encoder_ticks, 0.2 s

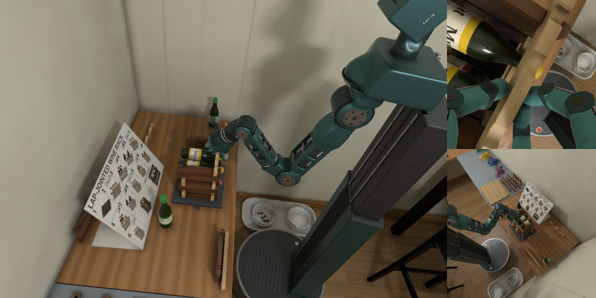R joints -7 11 130 -12 -98 162, 457 -25 223, 8 -33 -94, -98 -21 -1, 12, tips 0 -24 153, 8 5 149, -8 5 148. Torso joints 773. Base. Camera 305 739 1026, 13 -70 -71, -96 -27 10
1968,2174,3523,1915,937,3890,12,0,-24,153,8,5,149,-8,5,148,773,0,0,2048

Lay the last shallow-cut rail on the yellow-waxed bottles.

1968,2178,3527,1915,929,3888,27,0,-32,153,22,13,151,-21,12,151,773,0,0,2048
